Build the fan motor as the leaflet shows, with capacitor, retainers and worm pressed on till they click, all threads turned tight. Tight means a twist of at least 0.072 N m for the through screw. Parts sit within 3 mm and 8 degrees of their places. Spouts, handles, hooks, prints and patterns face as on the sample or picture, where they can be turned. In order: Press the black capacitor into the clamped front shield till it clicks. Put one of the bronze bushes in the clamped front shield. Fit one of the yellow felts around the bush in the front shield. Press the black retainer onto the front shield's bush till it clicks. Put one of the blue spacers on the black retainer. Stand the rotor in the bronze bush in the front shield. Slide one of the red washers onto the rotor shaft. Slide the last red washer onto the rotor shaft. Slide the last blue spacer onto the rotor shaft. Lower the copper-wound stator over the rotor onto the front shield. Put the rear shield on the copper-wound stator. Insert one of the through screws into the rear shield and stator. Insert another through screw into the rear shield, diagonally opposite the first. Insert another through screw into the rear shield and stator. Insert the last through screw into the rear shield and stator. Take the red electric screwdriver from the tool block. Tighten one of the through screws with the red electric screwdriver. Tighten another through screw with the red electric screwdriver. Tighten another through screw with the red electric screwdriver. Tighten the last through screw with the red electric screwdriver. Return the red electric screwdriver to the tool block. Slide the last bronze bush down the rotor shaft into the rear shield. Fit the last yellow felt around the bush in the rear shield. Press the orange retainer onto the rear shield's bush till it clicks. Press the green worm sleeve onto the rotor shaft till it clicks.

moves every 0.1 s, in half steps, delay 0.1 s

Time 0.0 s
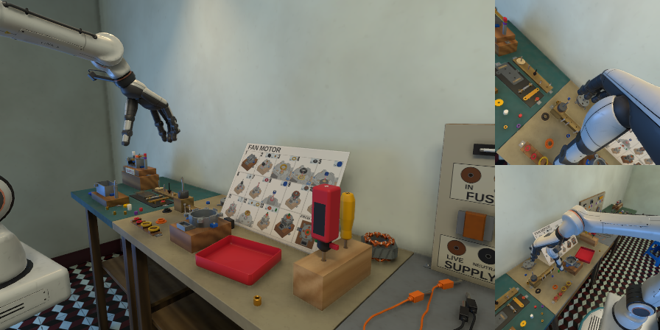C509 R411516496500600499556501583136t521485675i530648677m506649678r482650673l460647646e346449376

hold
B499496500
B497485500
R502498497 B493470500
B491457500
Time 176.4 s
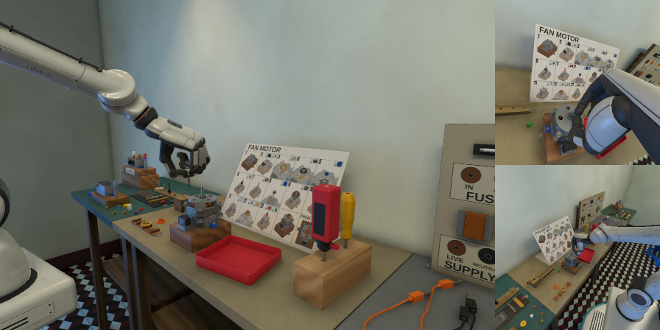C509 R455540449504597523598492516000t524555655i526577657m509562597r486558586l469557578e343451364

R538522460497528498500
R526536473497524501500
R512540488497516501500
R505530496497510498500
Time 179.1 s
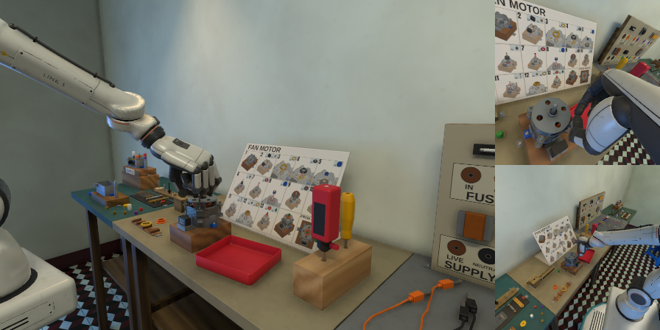C509 R463553440508598520599493490000t523555655i526577657m509562597r486558586l469557578e350449369

R501524498
R500518500
R500510500
R500504500
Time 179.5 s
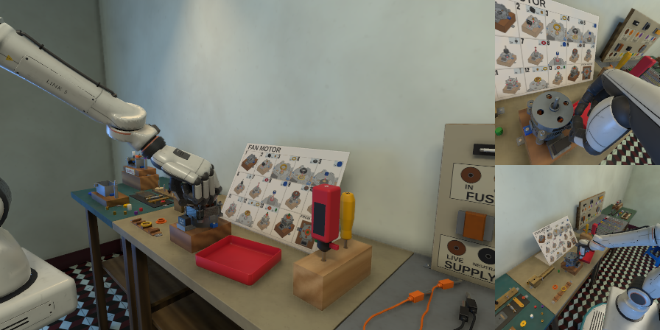C509 R463559440508597522599494490000t523555655i526578657m509562597r486558586l469557578e352448371

R500504500
R500502500
hold
hold
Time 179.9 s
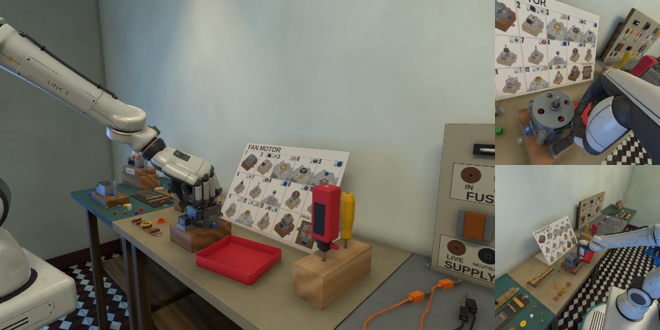C509 R463560440508597522599494490000t523555655i526578657m509562597r486558586l469557578e352448372

R498504499
hold
hold
R501498498
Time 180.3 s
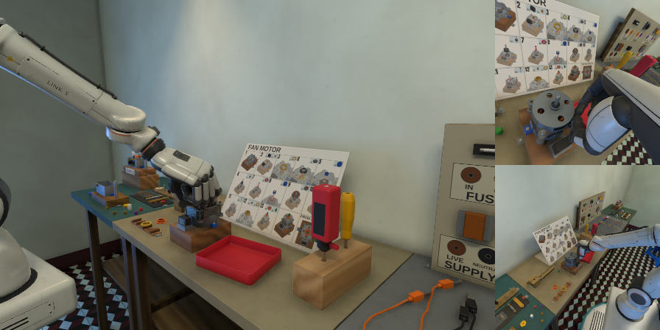C509 R463560440509597522599494490000t523555654i526577657m509562597r486558586l469557578e352448372

R499494497
R500492500
hold
hold
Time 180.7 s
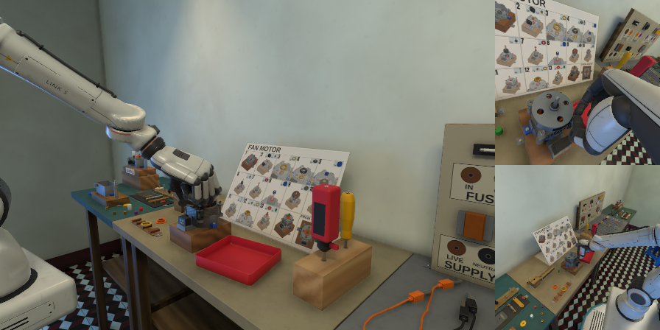C509 R463559440508597522599494490000t523555654i526577657m509562597r486558586l469557578e352449371

hold
R499500497501500494500t502502499
R497502498503500488500
R496502500504500486500
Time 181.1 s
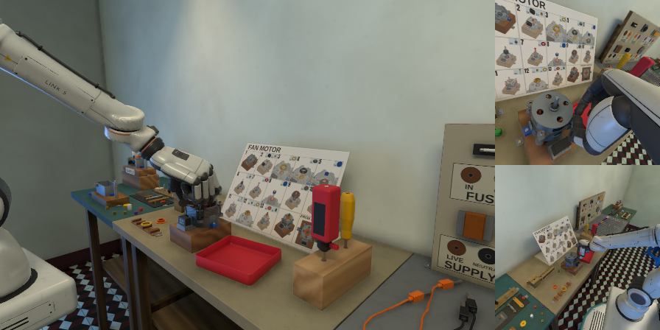C509 R463559440511597523599491490000t524555654i526577657m509562597r486558586l469557578e351449371

R497502501503502488500
R499502502502500492500
R500502500
R501504498
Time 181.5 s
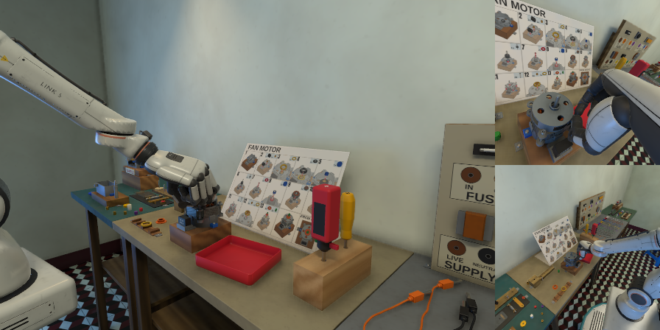C509 R463559440519595525598483490000t525555654i526577657m509562597r486558586l469557578e350449369

hold
R502502501
hold
R500500500
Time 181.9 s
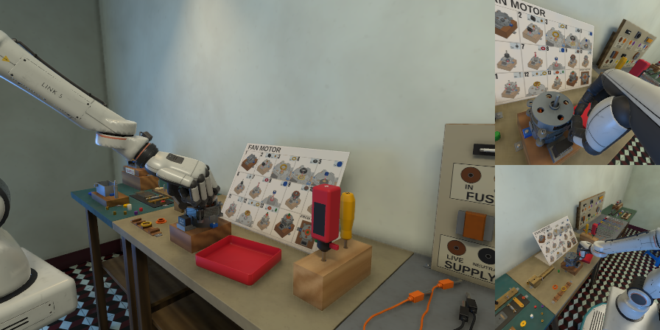C509 R463560440519595525598483490000t525555654i526577657m509562597r486558586l469557578e351449369

hold
hold
hold
R498494499
R498492499
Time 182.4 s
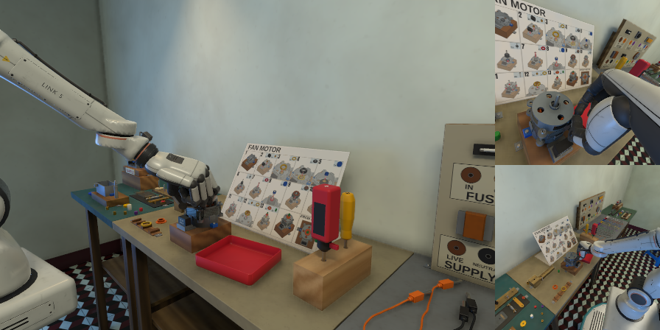C509 R463560440519595525598483490000t525555654i526577657m509562597r486558586l469557578e351449370

hold
R501498498t500502500i501497498
hold
Rt499502500
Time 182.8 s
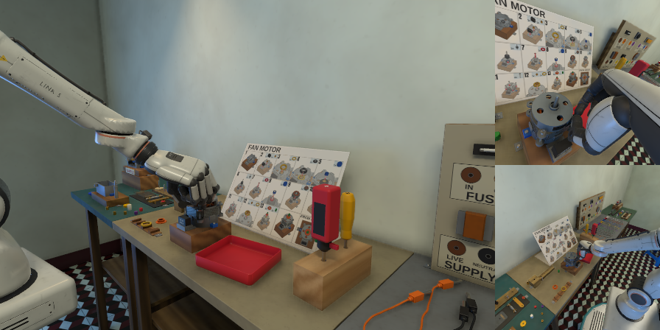C509 R463559440519595525598483490000t525555655i526577657m509562597r486558586l469557578e350449369

hold
hold
R499500502498502499500
R501498503496502495500
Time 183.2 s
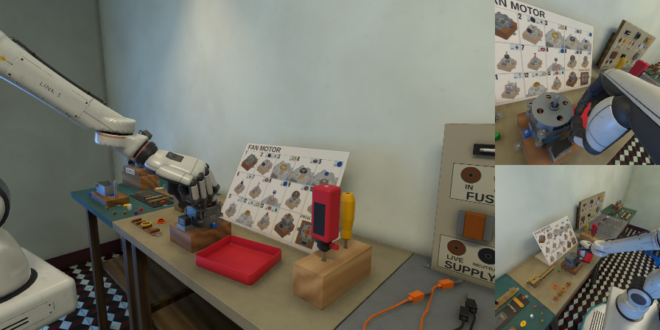C509 R463559440519595525598483490000t524555655i527576657m509562598r486558586l469557578e350449369

R501498503496500495500
hold
Rt501502499i500499500
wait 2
Rt501500499i499500500m500500501r500500501l501499501
R501500498t500497500i499504500m500500503r500500503l501500502
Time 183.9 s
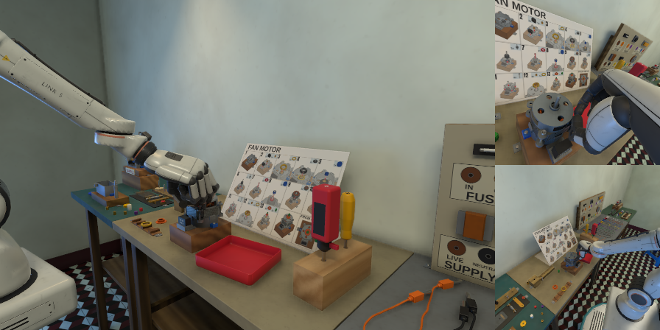C509 R463558440521595523598481490000t524557655i527575656m509562598r486558587l469557578e351449369

Rt500494500i499508500m500498505r500499506l500500502
Rt500493500i499508500m500498505r500499506l500500502
Rt500495500m499500503r500500503l500500502
Rm499501503r500500502l500500502
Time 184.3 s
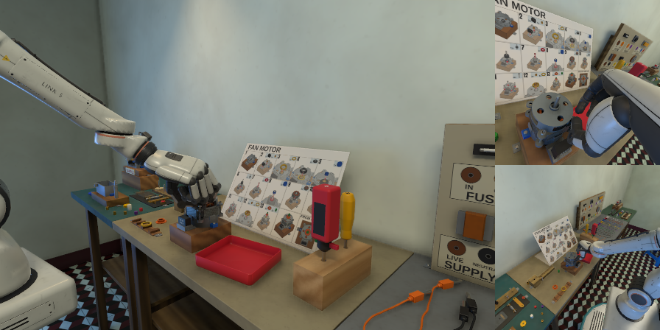C509 R463559440521595523598481490000t524550654i526583656m509560603r486557593l469557581e351449369

Rl501500502
hold
R500498500499500502500l501499501
R501498498499500506500l500499501
R503500499496500510500
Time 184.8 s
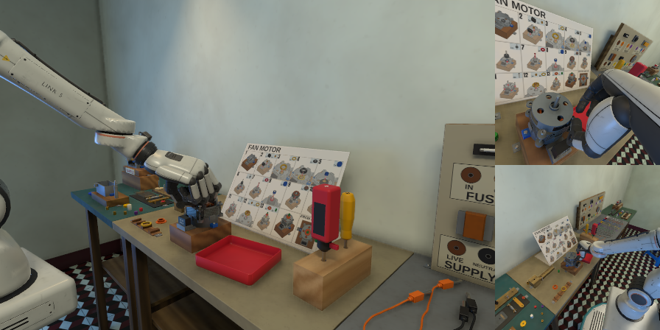C509 R463558440521595522598481490003t524549654i525585656m509561605r486557594l470557583e351449369

R502504501495500511500l501499501
R502504504497500512500
R502504504498500511500
R501502503499500506500
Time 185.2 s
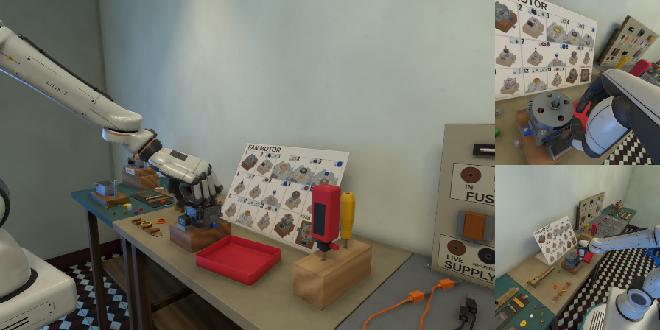C509 R463559440513597520599489490003t524549654i525585656m509561605r486557594l470555584e353448371

hold
R500500500
hold
hold
R501500498506498499500
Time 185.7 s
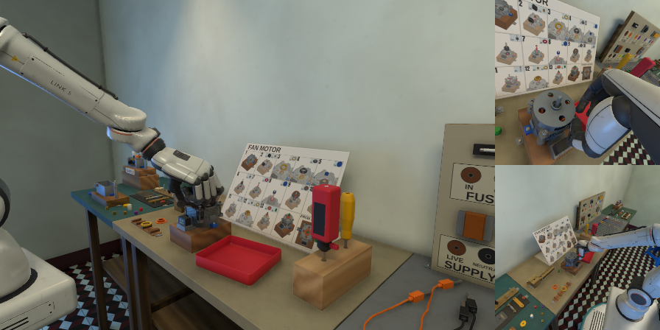C509 R463560441510598519599492490003t524549654i525585656m509561605r486557594l470555584e354448372

R501500498510498499500
R498498499510498499500
R498498499
Ri501500500
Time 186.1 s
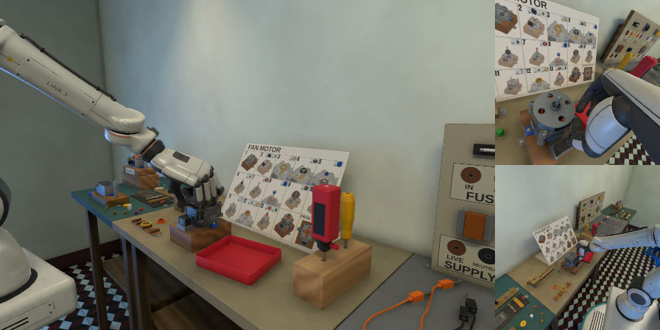C509 R463560441510596525599492491003t524549654i525585656m509561605r486557594l470555584e352448371

hold
Rt501503500i501497500
Rt500505500i500495500
hold
Rt500504500i499495500
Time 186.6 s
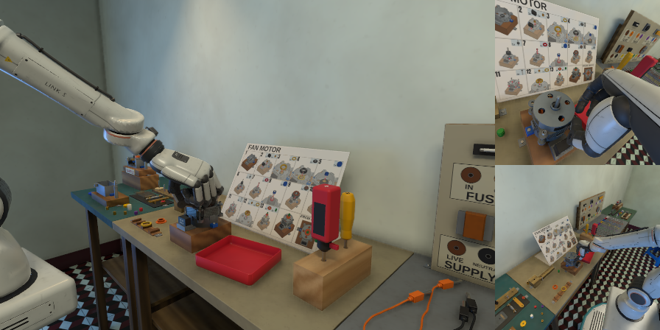C509 R463560441510596525599492491000t524551655i527582657m508561605r486557594l470555584e352449371

Rt500498500i500495500
Ri500495500
Rt500499500i500499499
R500500500t501504499i501498498m500501499r500501498l500501499
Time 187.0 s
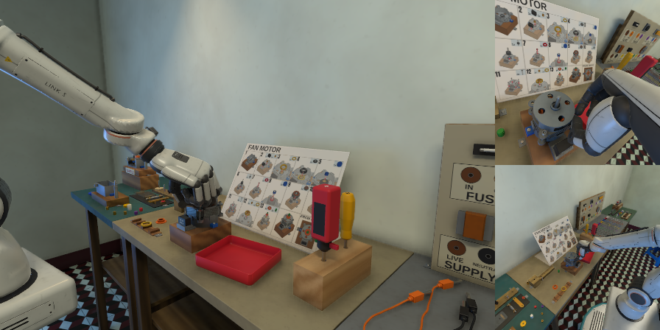C509 R463560441510596525599492491000t524552655i526578657m509561605r486557594l470555584e352449371

Rt501504499m500500496r500500496l500501497
Ri500498499m500500495r500500496l501500496
Rm500500495r500500496l501501496
Rr500501496l500501497
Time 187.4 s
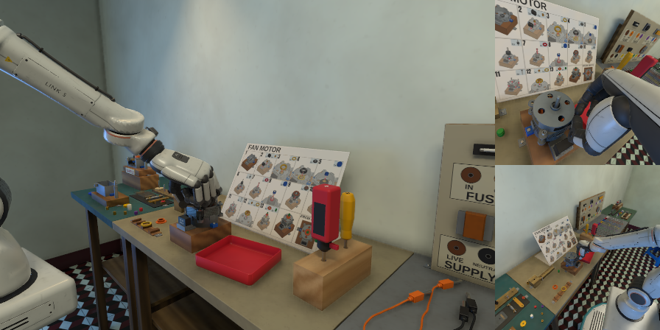C509 R463560441510596525599492491000t524554654i527577656m509561601r486557591l470556582e352448371

Rm500501497
Rr500501498l500500499
R500498500497500501500
R500496500496502500500
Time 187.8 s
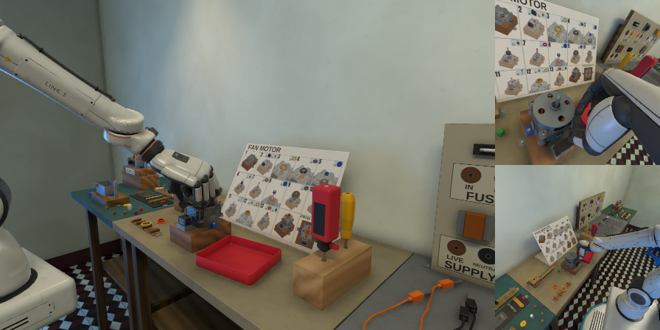C509 R463560441510596525599492491000t524554654i526577656m509562597r486558587l469557579e352448371

R500496500494502501500
R498498499493500500500
R498498499493500500500
R500498500493500500500
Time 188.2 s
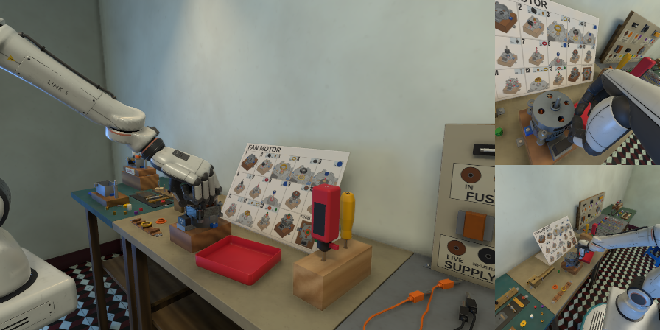C509 R463559441510597521599492491000t524554654i526577656m509563597r486558587l469557578e353448371

R501498498493500500500
R499498497494500501500
hold
R501500498497500501500r500501499
